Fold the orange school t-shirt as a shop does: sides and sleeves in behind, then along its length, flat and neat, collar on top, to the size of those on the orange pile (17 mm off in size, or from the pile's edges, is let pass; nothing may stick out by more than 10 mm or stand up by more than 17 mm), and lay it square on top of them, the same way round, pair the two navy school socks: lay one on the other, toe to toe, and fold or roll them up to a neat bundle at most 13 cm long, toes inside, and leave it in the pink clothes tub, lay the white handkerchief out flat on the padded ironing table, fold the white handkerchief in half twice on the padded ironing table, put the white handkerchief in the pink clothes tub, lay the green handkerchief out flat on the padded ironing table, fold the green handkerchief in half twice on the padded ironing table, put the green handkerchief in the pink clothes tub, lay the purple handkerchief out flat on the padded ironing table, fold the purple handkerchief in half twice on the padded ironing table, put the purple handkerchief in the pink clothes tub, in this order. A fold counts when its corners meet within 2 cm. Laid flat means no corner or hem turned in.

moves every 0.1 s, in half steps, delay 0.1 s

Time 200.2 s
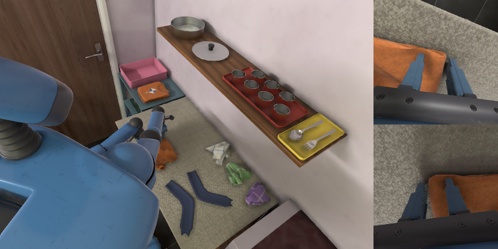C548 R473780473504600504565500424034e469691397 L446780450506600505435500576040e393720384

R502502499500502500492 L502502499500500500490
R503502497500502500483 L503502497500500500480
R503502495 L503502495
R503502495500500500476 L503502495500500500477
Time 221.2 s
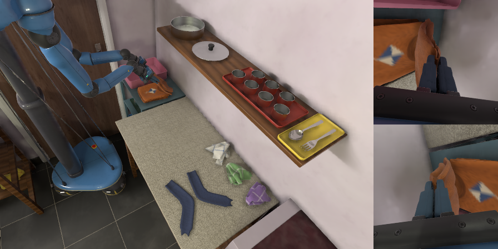C548 R461739565566570529439572467007e375696483 L444739596567569526561428533007e327696561

R476520488 L476522488
R476520488500500498500 L476522488502500499500
R476522488501500496500 L476520488503500497500
R476524488 L476522488
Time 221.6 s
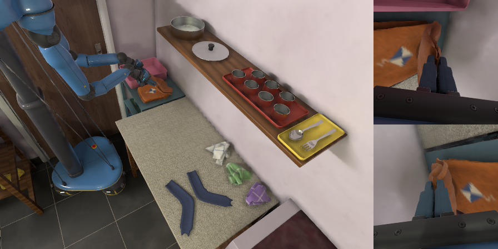C548 R455744562567568530440573468007e371697479 L439744594568568527560427532007e321697559

R480522489502500499500 L480522489500500498500
R484522492502500499500 L484522492500500498500
R485522492500500498500 L485522492
R485522492500500498500 L484522492500500498500
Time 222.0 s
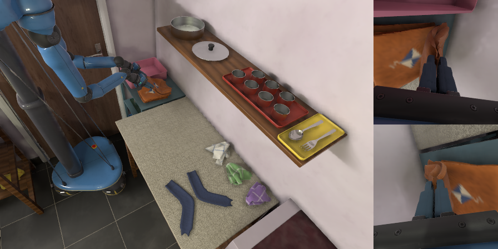C548 R451749560568566531441575469007e368698476 L434749592570566527559425532007e316698558

R485520494 L484522492503500497500
R484520492500500498500 L484522492
R484522492503500497500 L483520494500500498500
R485522492 L485520494500500498500
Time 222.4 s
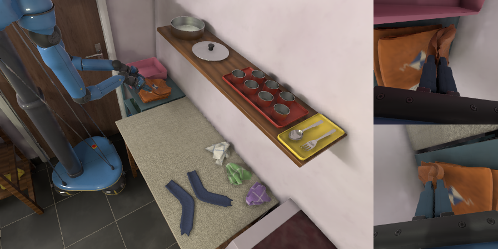C548 R448754558569565531442576469007e366699474 L431754590571565528558424531007e313699557

R487522493500500498500 L487522495500500498500
R489522495501500496500 L489522493501500496500
R489522495 L489522493
R489520495502498499500 L487522495502500499500
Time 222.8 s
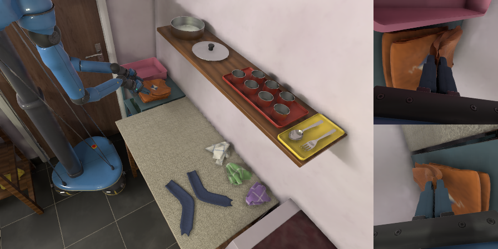C548 R445759557571563532444577470007e365699472 L428759588572563528556423530007e311699556

R489520495 L489520495503500497500
R491520496500500498500 L491520496
R495512497 L494512499
R498504500500500498500
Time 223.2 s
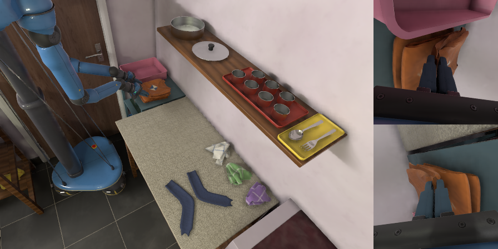C548 R443764556571562533445578470007e364699471 L426764587573562529554421529007e309699556

hold
hold
R497506497500500498500 L495506497500498498500
R491512496503500497500 L491512494503498497500
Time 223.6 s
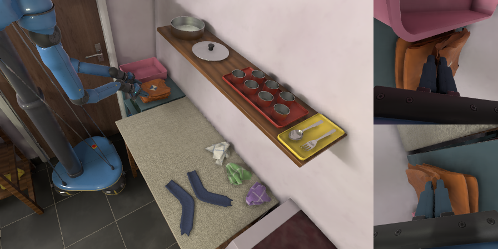C548 R442764556572561533446579471007e364699471 L425765587573562529555421529007e309699556

R489516495503498497500 L489514495503500495500
R491514496503498497500 L489514495
R491514494503500497500 L489516495501498496500
R493514494501500496500 L491516496501498496500
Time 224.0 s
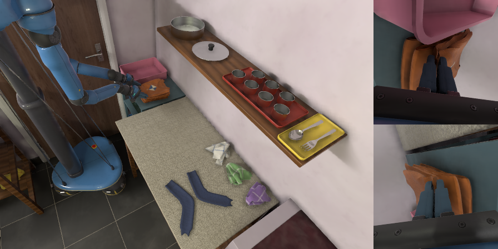C548 R440768555573559535448581472007e364699471 L423767586575559531552419528007e308699555

R494508499 L495508495
L497502497
R500500500
hold
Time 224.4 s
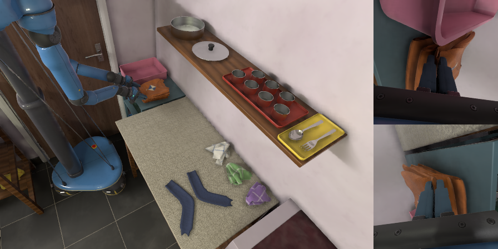C548 R439769554574558535450582472007e363699470 L422769585576557532550418528008e308699555

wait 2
R498498500500500500503 L498500500500500500505
R497496497500500500514 L496498499500500500512
hold
R497496497 L497496497
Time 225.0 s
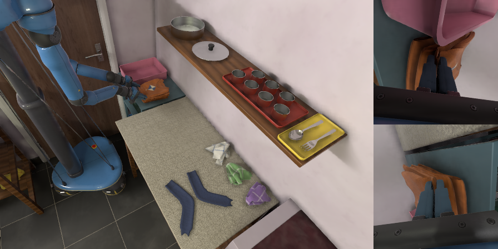C548 R439769554574558535450582472008e363699470 L422769585576557532550418528011e307699555

R491492496 L491492496
R485490494 L485486494
R482488491 L483486494
R482486491 L484486492
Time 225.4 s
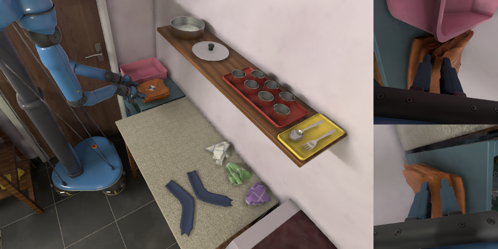C548 R437768553574558535449582472021e362699468 L419767584575557532550418528020e304699554

R484486492 L484486492
R484486492 L483486494
R484486492 L483486494
R485488492 L483488494
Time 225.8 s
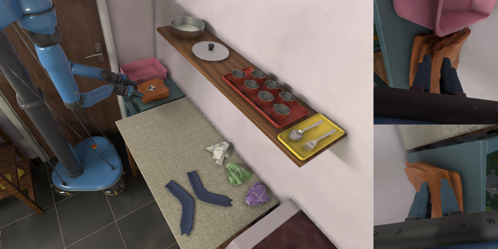C548 R433764551574558535450582472021e360699463 L415764583575557532550418528020e299699554

R490492498 L491492496
hold
hold
hold
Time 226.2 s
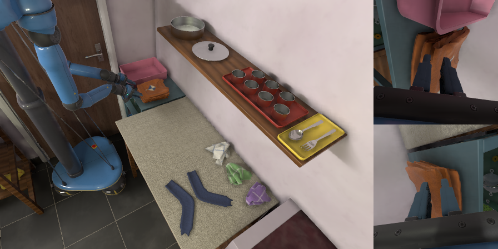C548 R431763550574558535450582472021e359699461 L413763582576557532550418528020e296699553

hold
R494476490495496511500 L491476496497494512503
R488452483490490522503 L480450491494486525504
R484442482489488526500 L475442485493484529500
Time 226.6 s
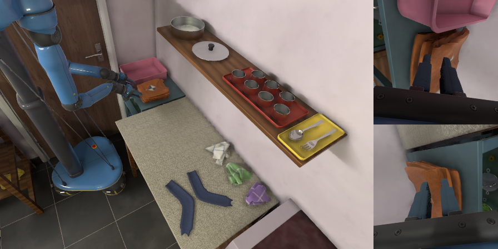C548 R430758548567565535444576467021e357699458 L412758581568565534556424533020e295699553

R485444484489488528506 L477444486493486529507
R494448492486492530500 L489450493488490532500
R504456499482498531504 L502454499481496532500
R509458504480500530500 L506458500480500532500
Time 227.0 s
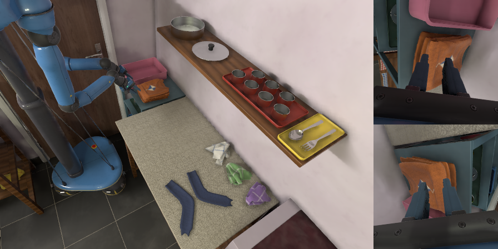C548 R428747546551579532433561458030e356699457 L409748579551579533567439542027e297699554

R509458504480500530500 L506458500480500532505
R508456502480502532500 L506454500480500532500
R508454500480502532505 L505452497481500532500
R506452500480500530500 L503452497481500532500
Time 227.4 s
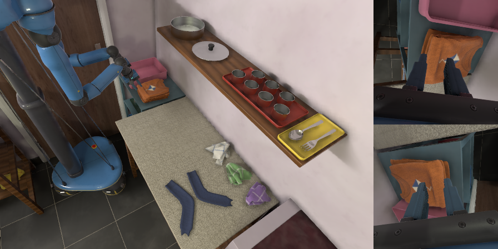C548 R429738547531593520421537450034e364699469 L410738579531593519579463550032e312699556

R506456500481500528500 L502456499482500529500
R506474500487502517500 L502472500489500518500
L500490500496500507503
hold
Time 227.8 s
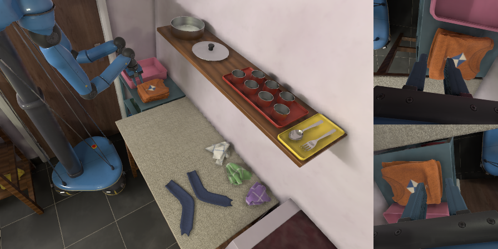C548 R431731547515598510417518447035e374697481 L411731578515598510583482552032e326696559

hold
R499498498500500500500
hold
hold
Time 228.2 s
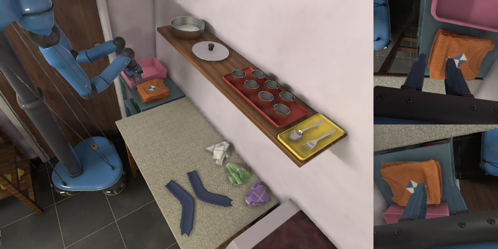C548 R430730546515598509417518447035e374697481 L410731578515598510583482552035e326696559

hold
hold
hold
R498508500e502508500 L500508500e502508500
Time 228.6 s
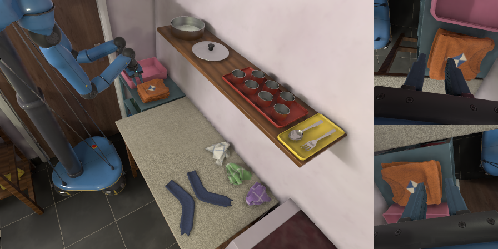C548 R431731546515598509417518447035e374697481 L411731578515598509583482552035e326696559

R498522500e502524500 L500522500e502524500
R500538500e500538500 L500538500e500538500
R502548500e500542500 L500548500e498542500
R500550500e498540500 L500550500e498542500
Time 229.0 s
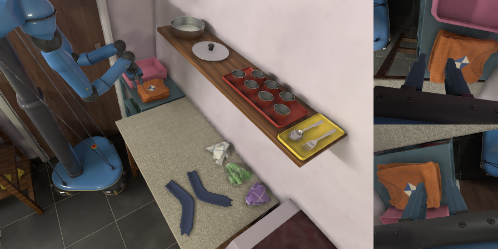C548 R430737546515598509417518447035e374701481 L410737578515598510583482552035e326701559

R500544500e500540500 L500544500e500540500
R500538500e500540500 L498538500e500540500
R498538500e500540500 L498538500e500540500
R498538500e500540500 L500540500e500540500
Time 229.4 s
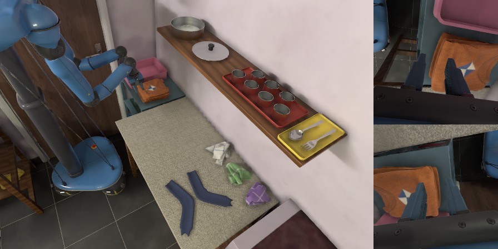C548 R430747546515598509417518447035e374711481 L410747578515598510583482552035e326710559

R500532500e501540502 L500534500e502540500
R502518500e503532505 L500518500e504532501
hold
hold
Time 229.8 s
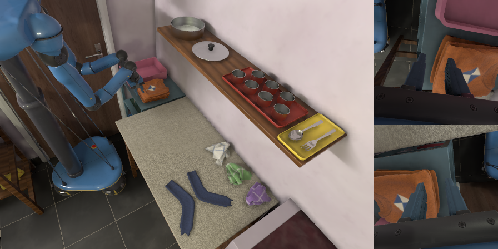C548 R431753547515598509417518447035e374719481 L410753578515598509583482552035e326718559

hold
hold
R498502500
R514502503502500500495
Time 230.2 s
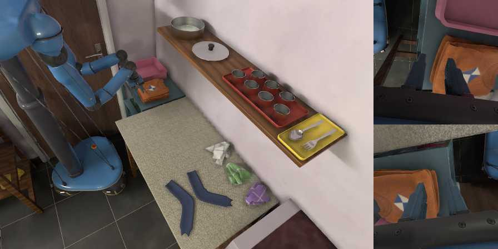C548 R430753546515598509417518447035e374719481 L410753578515598510583482552035e327718559

R541502508504500501500
R561502511506500501490
R567502513508500502500
R565502512508500502495
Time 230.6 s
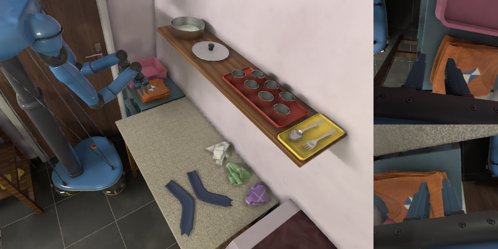C548 R440754549514598513417519448025e378718484 L410753578515598510583482552035e326718559

R565502512508500502500
R563502514508500502495
R563502514508502500500
R565502512508502500496
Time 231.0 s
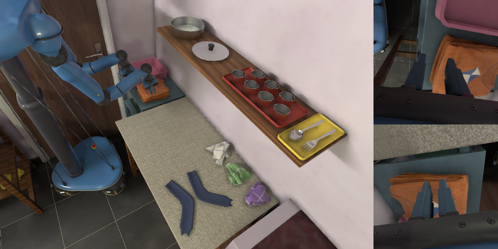C548 R455754552512598518416520449015e388714489 L410753578515598510583482552035e326718559

R565500512508500502500
R562506516508500502500
R555520520510500501500
R549528525512500501496 L500500500
